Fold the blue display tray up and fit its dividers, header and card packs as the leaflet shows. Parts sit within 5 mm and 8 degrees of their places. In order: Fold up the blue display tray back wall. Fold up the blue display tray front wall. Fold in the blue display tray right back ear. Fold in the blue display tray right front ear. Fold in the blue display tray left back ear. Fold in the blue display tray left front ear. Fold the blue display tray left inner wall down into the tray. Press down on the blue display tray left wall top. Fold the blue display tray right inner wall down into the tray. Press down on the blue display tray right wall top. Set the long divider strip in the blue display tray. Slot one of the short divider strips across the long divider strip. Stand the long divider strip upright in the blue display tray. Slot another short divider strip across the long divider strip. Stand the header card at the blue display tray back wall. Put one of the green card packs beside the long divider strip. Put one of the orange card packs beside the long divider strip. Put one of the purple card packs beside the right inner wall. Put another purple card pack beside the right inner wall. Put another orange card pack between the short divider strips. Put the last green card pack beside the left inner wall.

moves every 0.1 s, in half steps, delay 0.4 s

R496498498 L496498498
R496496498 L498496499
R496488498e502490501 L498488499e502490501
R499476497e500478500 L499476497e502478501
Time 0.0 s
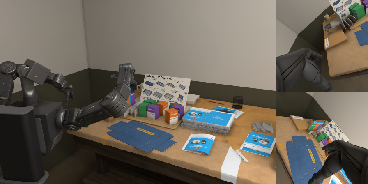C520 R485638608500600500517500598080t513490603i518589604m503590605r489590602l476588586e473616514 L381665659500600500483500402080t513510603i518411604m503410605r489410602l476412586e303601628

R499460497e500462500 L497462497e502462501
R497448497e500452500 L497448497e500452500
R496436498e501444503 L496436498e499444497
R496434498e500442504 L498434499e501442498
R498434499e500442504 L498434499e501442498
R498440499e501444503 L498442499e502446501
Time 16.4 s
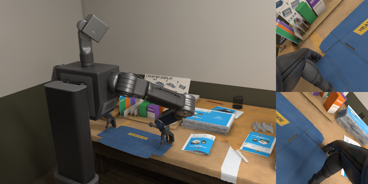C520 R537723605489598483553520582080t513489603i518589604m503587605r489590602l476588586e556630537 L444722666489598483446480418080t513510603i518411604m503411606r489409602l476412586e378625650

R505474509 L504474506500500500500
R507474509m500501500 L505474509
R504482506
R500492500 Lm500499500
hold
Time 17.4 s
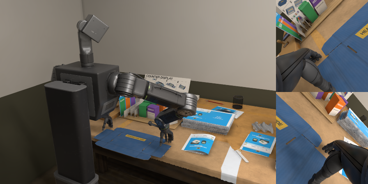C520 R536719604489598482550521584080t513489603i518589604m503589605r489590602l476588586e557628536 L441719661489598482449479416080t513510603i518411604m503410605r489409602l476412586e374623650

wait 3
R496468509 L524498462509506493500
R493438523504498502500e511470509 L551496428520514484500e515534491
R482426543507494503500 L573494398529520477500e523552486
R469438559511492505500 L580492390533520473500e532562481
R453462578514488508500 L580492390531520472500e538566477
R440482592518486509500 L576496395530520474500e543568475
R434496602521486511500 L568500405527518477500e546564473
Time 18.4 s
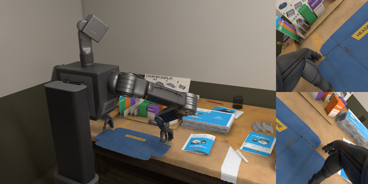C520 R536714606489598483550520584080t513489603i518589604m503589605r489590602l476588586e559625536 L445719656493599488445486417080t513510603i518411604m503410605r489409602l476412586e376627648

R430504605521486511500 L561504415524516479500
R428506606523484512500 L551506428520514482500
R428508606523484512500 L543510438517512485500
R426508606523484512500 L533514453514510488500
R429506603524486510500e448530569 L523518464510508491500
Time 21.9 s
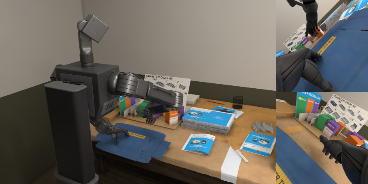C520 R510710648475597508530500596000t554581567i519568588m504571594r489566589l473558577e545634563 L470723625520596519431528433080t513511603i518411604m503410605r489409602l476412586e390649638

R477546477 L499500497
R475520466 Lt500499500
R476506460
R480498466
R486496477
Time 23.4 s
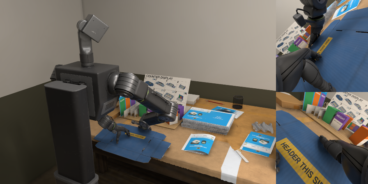C520 R502726643475597508530500596000t554580567i519568588m504571593r489566589l473558576e537646559 L471721624507600506421509439080t513511603i518411604m503410605r489409602l476412586e395642644

L508528492
L508530492497500503500m501500500
L507528494e522510494
L504522495
R495486496i501498499 Lm503498501
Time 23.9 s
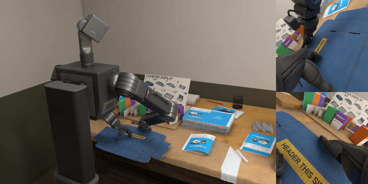C520 R502726642475597508530500596000t554580567i519568588m504571593r489566589l473558576e537646559 L473722622498600498417497444080t513511603i518411604m502410605r489409602l476412586e399640645

R492470488
R487456479 Lm504497501
R483452469e527482481 L500510496496502505500
R477456462i501497498 Lm505496502
R473464456 Lm505496502
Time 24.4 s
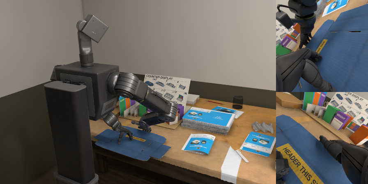C520 R502726642475597507530501595000t554580567i519568589m504571593r489566589l473558576e538646559 L475724622498600499417498444080t513511603i518411604m501412604r489409602l476412586e400641644

R470474453 Lm505496502
R469484448i501496498 Lm505495501
R468496448i501495498 Lm505494501
R468510446500498500500 Lm506494501
R473514454i501494497
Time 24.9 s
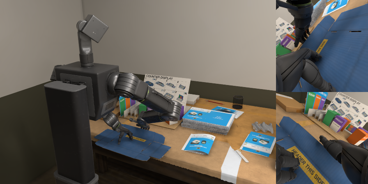C520 R498719636475597508530500595000t554580567i519570589m504571593r489566589l473558576e542644554 L475724622498600499417498444080t513510603i518411604m502412605r489409602l476412586e401641644

Ri501493497 Lm505494500
Ri500493498 Lm505493500
hold
R500504496m500499500
Ri499496500
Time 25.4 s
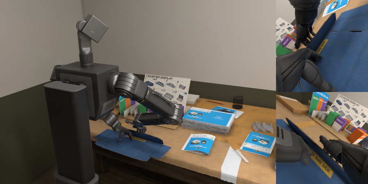C520 R492718627475597508529500596000t554580567i520569587m504571593r489566589l473558576e543647548 L474724622498600499417498444080t513510603i518411604m503411606r489409602l476412586e400641644

hold
Ri499497501
hold
hold
hold
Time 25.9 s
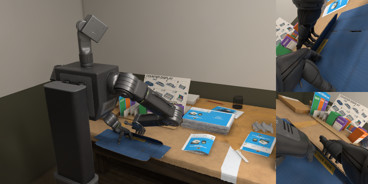C520 R491719626475597508529500596000t554580567i520566587m504571593r489566589l473558576e542647548 L474724622498600499417498444080t513510603i518411604m504410605r489409602l476412586e401641644

Ri500498501 Lm503495500
hold
Ri499499501 Lm503496500
L501512498
Ri499500500 Lm502496500
Lm502497500
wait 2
Ri500500501
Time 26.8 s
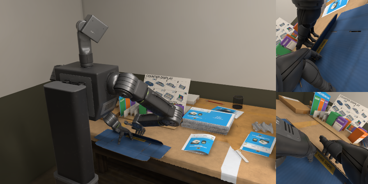C520 R491719626475597508529500596000t554580567i519566588m504570593r489566589l473558576e542647548 L474724622498600499417498444080t513511603i518411604m504409605r489409602l476412586e401641644

hold
R504498495i501500501 Lm502498500
R515472485501504498500i501500500e518484488 Lm501498501
R520448472504506495500e529474473
R514442452508508492500e529480456
R498456432512508488500e517498444 L500508500m501498501
R474482411516508483500e497524434 L501494513499504502500
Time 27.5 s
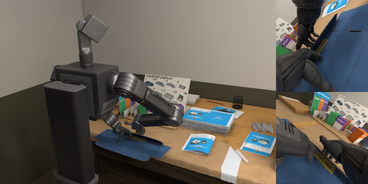C520 R492718625475597508529500596000t554580567i520568589m504571593r489566589l473558576e543647547 L475724622498600499417497444080t513511603i518411604m504409604r489409602l476412586e401641644

R455502399521506481500e479542431 L505484530500508500500
R440516389524506478500e463554426 L509486547502508496500
R430522382525506476500e452558428 L509498551502506494500m499501500
R425524378527506477500e437562418 L505514539m499502500
R424526375527506477500e423564399 L502524520
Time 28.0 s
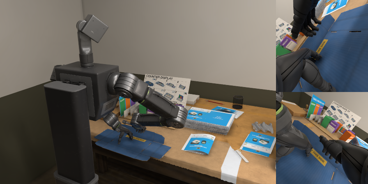C520 R491711612484597517534489593000t554580567i520567588m504570593r489566589l473558576e546647537 L475724623498600499416497446080t513511603i518411604m505408605r489409602l476412586e400640645

R426528376528506475500e406562381 L500522506
R432528383525506476500e405550380
R450520417518504482500e426532411 Lm499500500
R472512454 Lm499501501
hold
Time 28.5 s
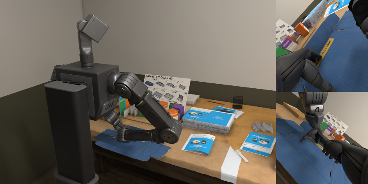C520 R478715590501594535534467588000t554580567i520567588m504570593r489566589l473558576e534659519 L477725630501600500415501448080t513511603i518411604m504410605r489409602l476412586e400639646

L499510502
Lm499502502
hold
hold
Lt500499500
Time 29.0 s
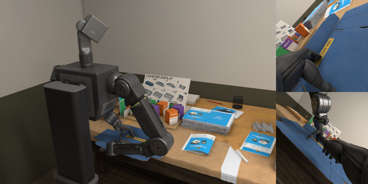C520 R472717580509590542532457584000t554580567i520567588m504570593r489566589l473558576e525663508 L477725630502600501415502448080t513511603i518411604m504410604r489409602l476412586e399639645

R501502503
hold
Lm498501502
Lt500498501i500502501m499500501
Lt500492502i500505501m500502500
Lt500487503i500507502m500503501
Lt500490502i500504501
Rt504497502i500503501m500501500 Lt500490503i500502501
Rt515477513i499513506m500507502r500503502l500501501
Rt510446526i499529506m500517501r500515505l500509505
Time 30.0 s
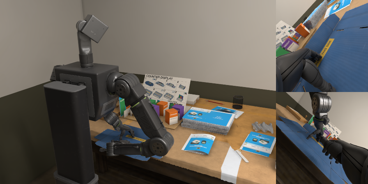C520 R472718580509590542532457585000t554580567i520567588m504570593r489566589l473558576e525663508 L477725630502600501415502448080t513510603i517414605m504410604r489409602l476412586e399639646

Rt485419530i498535501m500530500r501524505l501527506
Rt449412511i499528495m499531496r501535499l501540496
Rt453439499m500519496l501535488
Rt466467489i500506497m500511496r500517494l500520487
Rm500505498r500509495
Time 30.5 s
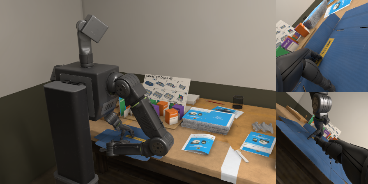C520 R472718580509590542532457585026t567546586i519588595m504582595r489575593l473563580e525663508 L477725630501600500415501448080t513506605i517416606m504410604r489409602l476412586e400639646

Rt494496496r500506497
Lt500496501i500499500
Rl500501499 Lt500498500i500498499m499502501
R476514496503502497500e465514490 Lt500499500
R437536491508506492500e410534476 Lt500501500i500497499m499501501
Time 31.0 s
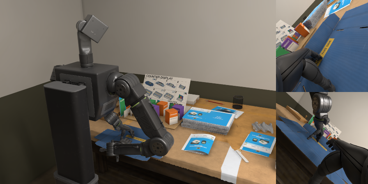C520 R472718580509590542532457585080t514469591i518610590m504610591r490609588l474604570e525663508 L477725630501600500415501448080t513506605i517416606m504410604r489409602l476412586e400639646

R398558484512508488500l501500501e359546465 Lt500501500
R378570480514510486500e326544465 Li500496499
R386580483512508486500e325532473 Lt500501500i500496499
R409590490511508489500e337520491
R445600503e372514516
